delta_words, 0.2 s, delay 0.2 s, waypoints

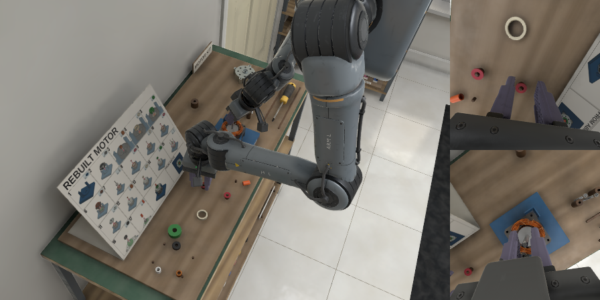R 85 948 901, -28 91 32, 75 0 66, 20. L -8 1024 703, 0 100 0, -97 0 26, 32. Base. Camera 1087, 5 78 63, 100 -6 0

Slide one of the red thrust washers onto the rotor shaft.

R up 14 tipaway 0 L right 4 away 7 B500500500
